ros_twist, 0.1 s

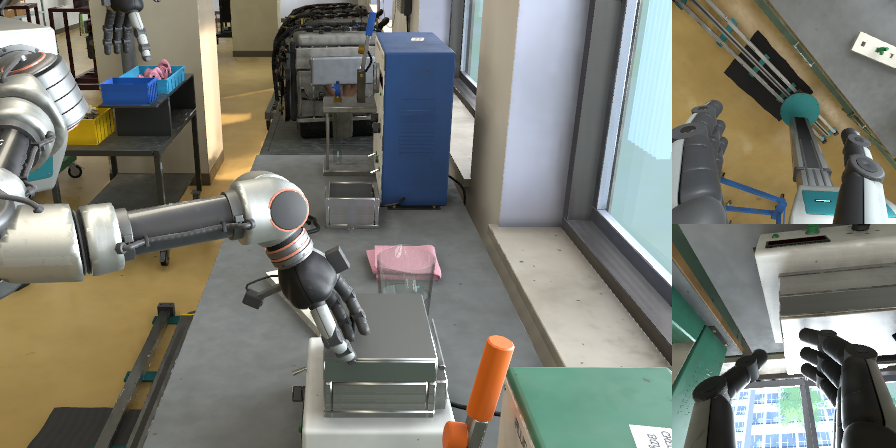R 285 -698 228, 36 -31 -88, 66 75 1, 36, tips 0 -28 145, 23 25 146, 0 26 146, -23 26 147. L 434 215 515, 0 0 -100, 0 -100 0, 126, tips 0 76 145, 23 -74 147, 0 -74 147, -23 -74 147. Base. Camera -274 -1325 735, 61 70 -37, 76 -65 0

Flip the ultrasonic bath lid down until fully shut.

right_twist: {linear: {x: 0.000, y: 0.000, z: 0.000}, angular: {x: 0.00, y: 0.00, z: 0.00}}
right_gripper: {position: 0.036}
right_thumb: {thumb_x: 0.000, thumb_y: 0.000, thumb_z: 0.000}
right_index: {index_x: 0.000, index_y: 0.000, index_z: 0.000}
right_middle: {middle_x: 0.000, middle_y: 0.000, middle_z: 0.000}
right_ring: {ring_x: 0.000, ring_y: 0.000, ring_z: 0.000}
left_twist: {linear: {x: 0.000, y: 0.000, z: 0.000}, angular: {x: 0.00, y: 0.00, z: 0.00}}
left_gripper: {position: 0.126}
left_thumb: {thumb_x: 0.000, thumb_y: 0.000, thumb_z: 0.000}
left_index: {index_x: 0.000, index_y: 0.000, index_z: 0.000}
left_middle: {middle_x: 0.000, middle_y: 0.000, middle_z: 0.000}
left_ring: {ring_x: 0.000, ring_y: 0.000, ring_z: 0.000}
cmd_vel: {linear: {x: 0.000, y: 0.000}, angular: {z: 0.00}}
